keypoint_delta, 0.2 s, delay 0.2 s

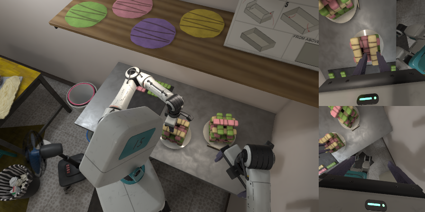R 234 764 141, 0 100 0, 45 0 -89, 128. L 45 1002 449, 0 100 0, -40 0 -91, 36. Base. Camera 1175, -3 86 50, 100 3 0

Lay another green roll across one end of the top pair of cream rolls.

R499500501 L473486584500500500500500500 B500500500
